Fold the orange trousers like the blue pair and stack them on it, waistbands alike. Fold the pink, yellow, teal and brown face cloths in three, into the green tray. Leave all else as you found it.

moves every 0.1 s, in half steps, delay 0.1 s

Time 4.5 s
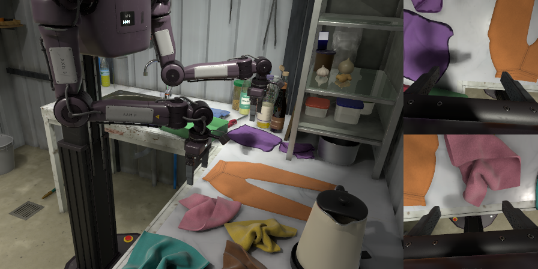C525 R502640472500600500462500408110e413578453 L563621566500600500462500408110e472576558

R498498499 L498498499
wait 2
L496498499
hold
R497496498 L492498507500496500500
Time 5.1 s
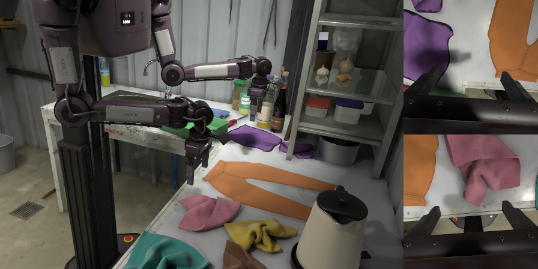C525 R502640472500600500462500408110e414578453 L563621566500600500462500408110e472576558

R498484493500500497500 L478498531500486500500
R497498500500500500500 L497498500500500500500
hold
R500504500
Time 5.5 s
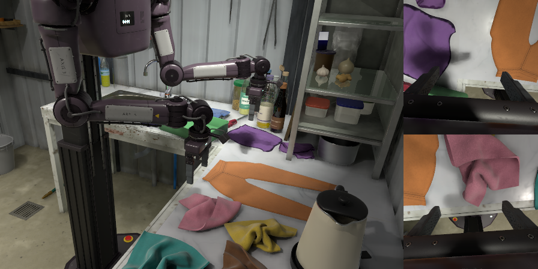C525 R502640473500600500462500408110e414578453 L562621566500600500463500407110e472576558

hold
hold
R497494498 L497498500500500497500
R499476484498500493500 L499502512500498490500
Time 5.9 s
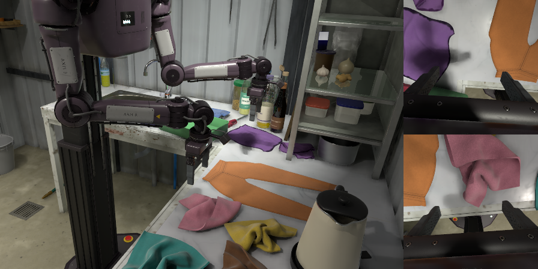C525 R503639472500600500462500408110e414578453 L562621567500600500463500407110e472576558

R504454472495500486500 L501506521503498482500
R506444466494500485500 L502508527503496480500
R506444466495500486500 L502510527502496478500
R508444466495500486500 L504510528503496477500
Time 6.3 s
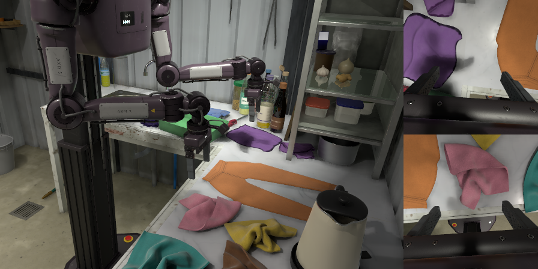C525 R504628465510599496462500408110e410578448 L563623572515599502466507406110e466577558

R507448468494500488500 L502508530503494480500
R503460477496500492500 L489504544500486487500
R500474487498500496500 L476500557499476494500
R498480493 L469498562498470499500
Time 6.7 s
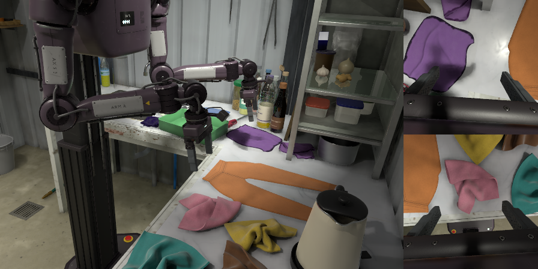C525 R505619461517598494462500408110e408577445 L561625582524597505477510403110e460578557

R498480493498500499500 L467498566498470499500
R499480492 L467498566498470499500
R499480492 L468498564498470499500
R499480492500500497500 L469498562498470499500
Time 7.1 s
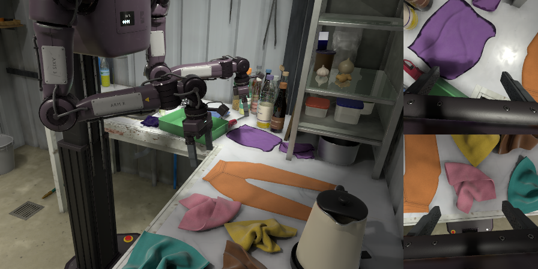C525 R506615459517598493462500408110e409577444 L555625597523597508500509400110e458578557

R499480492 L469498562498470499500
R499480492 L468498564497470498500
R499480492 L468498564496470499500
R499480492 L468498564497472500500
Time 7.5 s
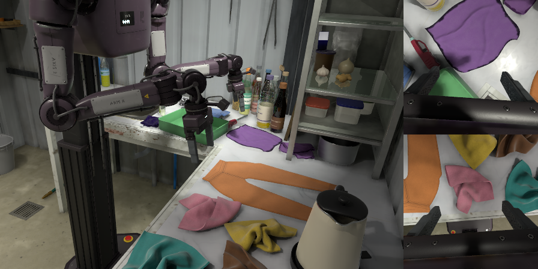C525 R506611457518598493462500408110e409577445 L548625611522597511524506403110e460578557

R498480493500500497500 L470498565500470500500
R498480493 L468498564498470499500
R497480490 L467498563498470499500
R500478490498500499500 L459496559497470500500
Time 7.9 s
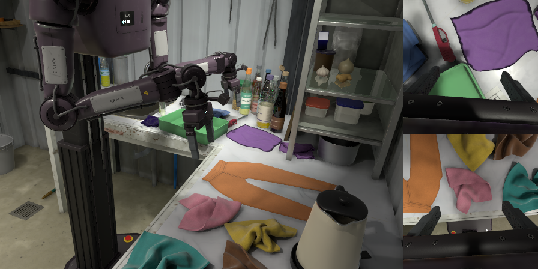C525 R506607456519598493462500408110e409577445 L542625625520597514545504411110e462577559

R501478488 L450496558496470502500
R501478488 L447496555496472502500
R500476490500500497500 L447496555496470502500
R500476490 L447496555496470502500
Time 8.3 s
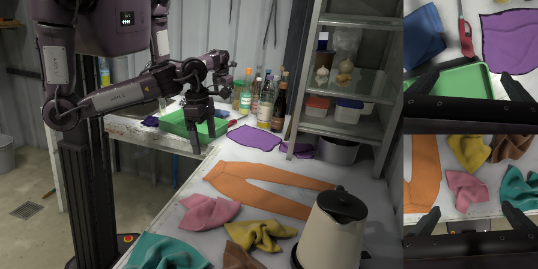C525 R507602454521597492462500408110e411577445 L531625638515598515564502424110e463577563

R501478488 L446496557496470502500
R501478488 L447498555496470502500
R501476488498500499500 L449496556496470502500
R503476490 L447496555496472502500
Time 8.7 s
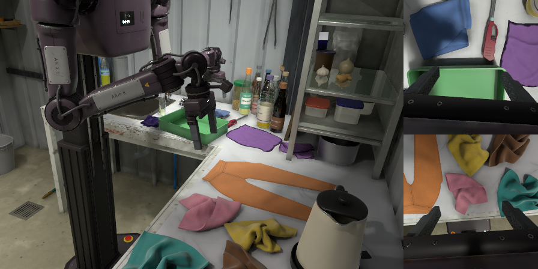C525 R508597451521597491462500408110e413577445 L519624651510598514580500441110e464576568

R501476488500500497500 L447496555496472502500
R501476488 L447496555496470502500
R500480490e513500513 L451496550497472500500
R501488493e510500510 L470496530499484502500
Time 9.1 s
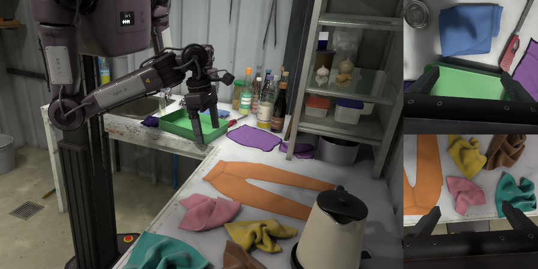C525 R509592449522597491462500408110e415578447 L508624663507599513591499460110e466575576

Re505500504 L488498509
R497498498
hold
hold
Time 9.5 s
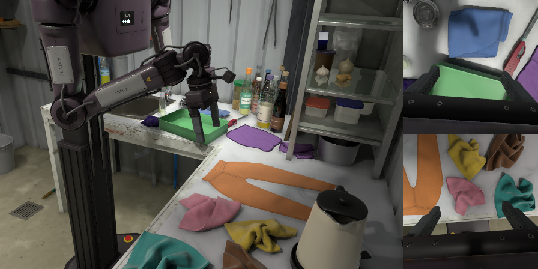C525 R509591449522597491462500408110e415577447 L507624664505599513592500461110e465574577

hold
R496498499 L496498499
L496496499
hold
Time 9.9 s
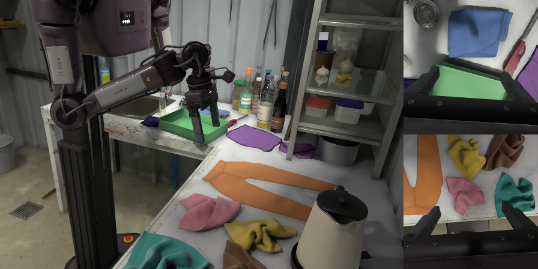C525 R509591449522597491462500408110e415577447 L507624665505599513592500461110e465574577

hold
hold
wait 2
R496498499 Le493502499
hold
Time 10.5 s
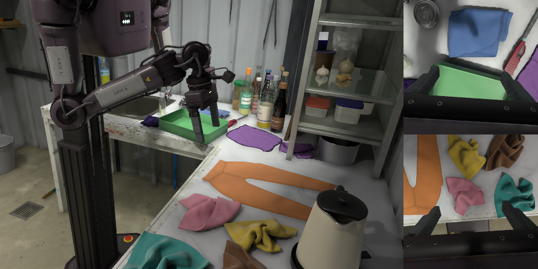C525 R509591449522597491462500408110e415578447 L507624665505599513592500461110e464575576

hold
Le494500505
hold
Le495498509
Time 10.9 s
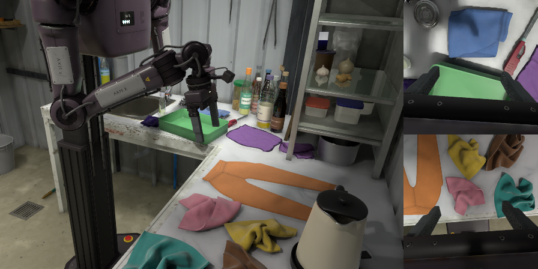C525 R508591449522597491462500408110e415578447 L507624664505599513592500461110e463575577

hold
Le498494516
Le498494522
Le498494522
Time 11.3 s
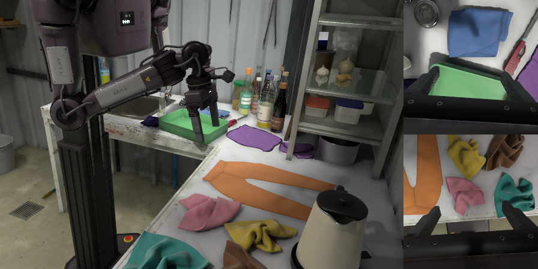C525 R508591449522597491462500408110e415578447 L507624664505599513592500461110e462574580

Le498492522
hold
Re503500512
Re503502522
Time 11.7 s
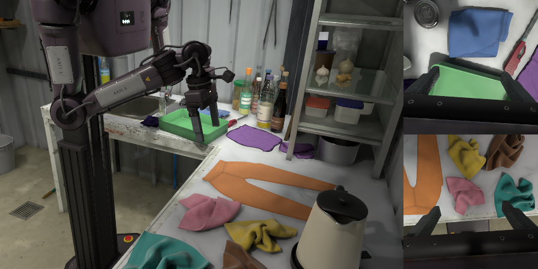C525 R508591449522597491462500408110e415578448 L507624665505599513592500461110e462573582

R502502501e507502521 L499500489500502500500
R517508511498496499500e517500508 L503504460500514500500
R531512516500494497500e526498500 L508508431500526500500
R537514518501492498500 L512508419502530501500e490514451
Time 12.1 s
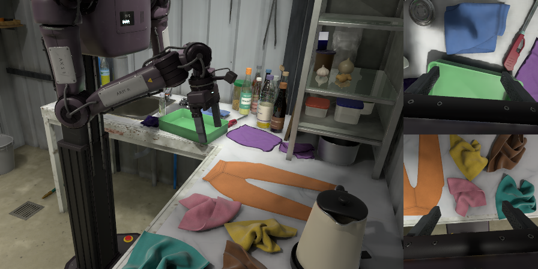C525 R512593451523597491464500407110e418578451 L508625657506599512588500452110e461575576

R535512520500492497500 L512508419502530501500e488510453
R534512521500492497500 L510510422500530500500e488508453
R531514522498492499500 L509510423500530500500
R534512521500492497500 L510510422500530500500
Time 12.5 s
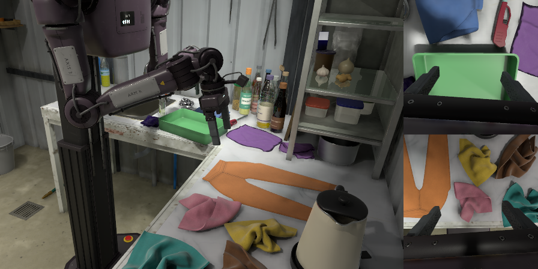C525 R521596456525597492470500405110e424577450 L511627639509599512574502433110e458577565

R535512520501492498500 L508510421500530500500
R535512520501492498500 L508510421500530500500
R534514518500494497500 L511510420499530502500
R534514521500494497500 L510510422499530502500
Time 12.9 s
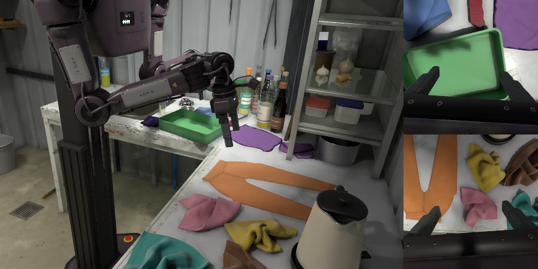C525 R529599461526596493475500403110e430575450 L514630621510599510557502418110e452578556

R534512521500492497500 L506510424500530500500
R534512521500492497500 L495512425499530502500
R534512521500492497500 L485510425498530506500
R534512518500492497500 L483510427498528506500
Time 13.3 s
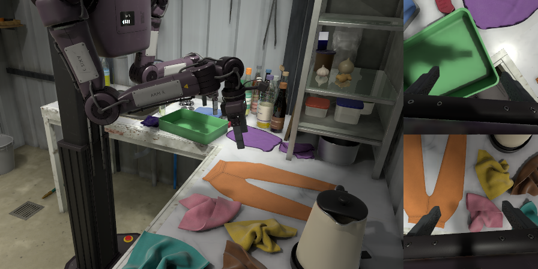C525 R538603466528596494481500402110e437573451 L514632604510599507536503407110e443577552

R535512520501492498500 L483510427496530505500e470494500
R534512521501492498500 L482510428496530505500e473496512
R534512521500492497500 L484510429498530506500e472494514
R534512521500494497500 L484512429498530506500e472494514
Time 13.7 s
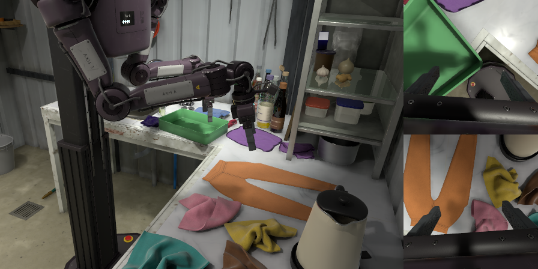C525 R546606471529596496487500401110e444570452 L511635588507600504513503401110e435575554

R534512518500494497500 L482510428498528506500e472492514
R533512520500492497500 L482510428498528506500e473492512
R533512520500492497500e537478501 L483510427496530505500e475490509
R535512520501492498500e541474499 L483510427496530505500e479492511
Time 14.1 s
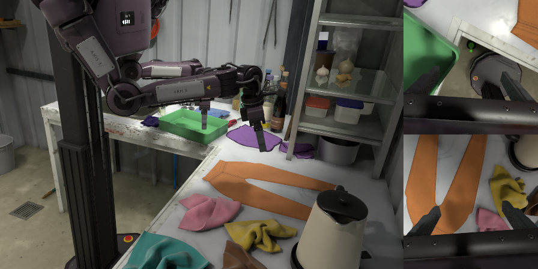C525 R554609475530595497493499400110e451567452 L507637572503600501491501400110e427573557

R531510516501494498500e536476500 L483510437498526506500
R515506509e518486499 L489506466499514504500
R500500503501498498500 L495500491500504500500
hold
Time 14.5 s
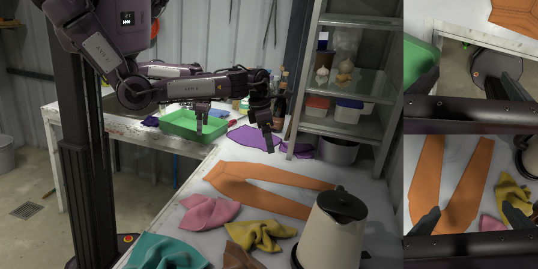C525 R559611478531595499496500400110e456563453 L506639564500600501478500402110e425572560

hold
hold
hold
R500498497 L501500498
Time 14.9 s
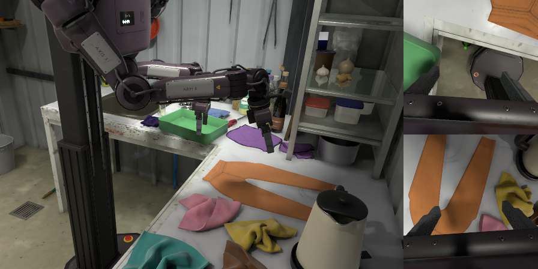C525 R558611478531595499496500400110e455564452 L506639564500600500478500402110e425572560

R500498497 L501500498
R498498499
hold
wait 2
R497498498 L500498497
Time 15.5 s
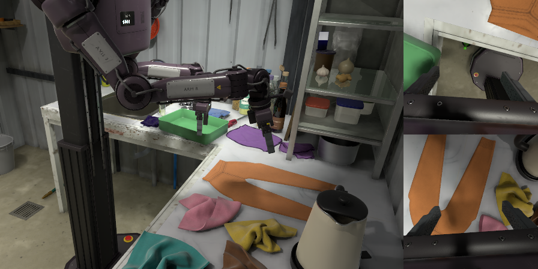C525 R559611478531595499496500400110e456563452 L506639564500600500478500402110e426572560

R496498495 B500500501
R495500494500502500500 L498498496500502500500 B500500502
R495500494 L499498494 B500500504
R495498491500502500500 L501498493 B500500505
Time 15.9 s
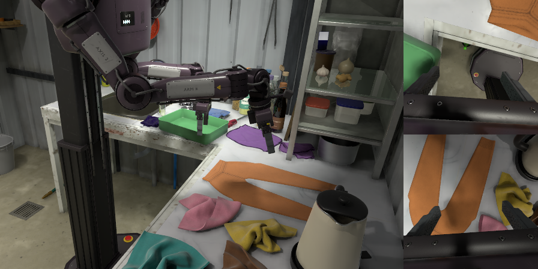C525 R559611477531595499496500400110e456564452 L506639563500600500478500402110e426572560

R495498486500502500500 L501500493500502500500 B500500506
R494498485500502500500 L502500491500504500500 B500500506
R492498484500504500500 L503498490 B500500507
R493498482 L504498488500504500500 B500500509
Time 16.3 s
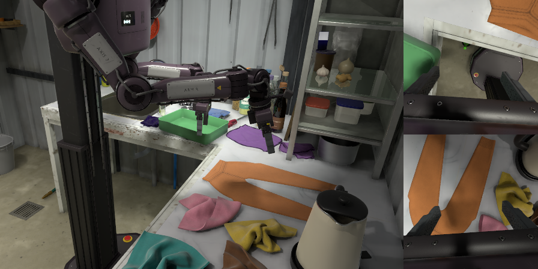C525 R559611477531595499496500400110e456564452 L506639563500600500478500402110e426572560

R493498479500504500500 L505498486 B500500510
R492498478500504500500 L505498486500504500500 B500500510
R491498475500504500500 L505498484498506499500 B500500511
R490498474500506500500 L506500482 B500500513
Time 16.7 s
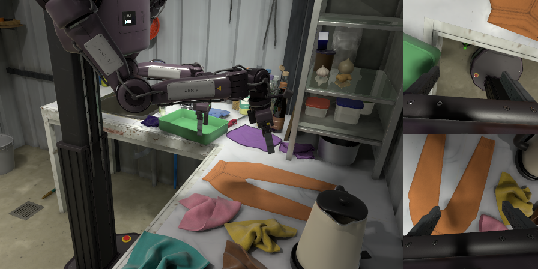C525 R559611477531595499496500400110e456566452 L506639563500600500478500402110e425573560

R491498473500506500500 L508500483500504500500 B500500514
R492498471500506497500 L506498482500506500500 B500500514
R490500470500506497500 L507498481501506498500 B500500515
R487500467500506500500 L509498479501506498500 B500500516
